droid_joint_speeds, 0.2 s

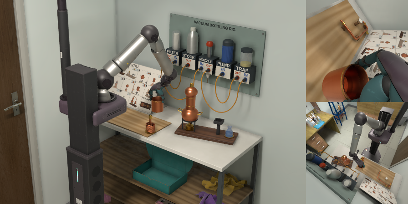R joints 25 51 14 96 -138 -44 31, 536 0 171, 24 2 -97, -9 100 0, 71, tips 16 8 125, 23 96 127, 6 93 125, -10 40 59, -21 39 53. Torso joints 845. Base. Camera -1631 -1690 1354, 72 57 -40, 63 -78 1

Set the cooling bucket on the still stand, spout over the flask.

[0.28, -0.51, 0.00, 0.48, 0.34, 0.24, 0.16, 0.42, 0.000, 0.000, 0.000, 0.000, 0.000, 0.000, 0.000, 0.000, 0.000, 0.001, 0.004, -0.007, -0.002, 0.005, -0.010, 0.000, 0.000, 0.000, 0.00]
